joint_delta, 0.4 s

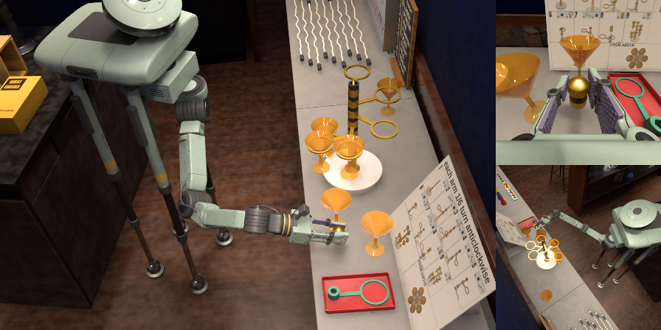R joints 71 60 -44 80 -91 63 -39, 863 -332 955, 88 37 -31, 39 -92 0, 32. Torso joints 600. Base. Camera 1136 -1261 2209, -36 62 -70, 91 39 -12

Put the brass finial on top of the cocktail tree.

R505583539486583588512468 B500500500
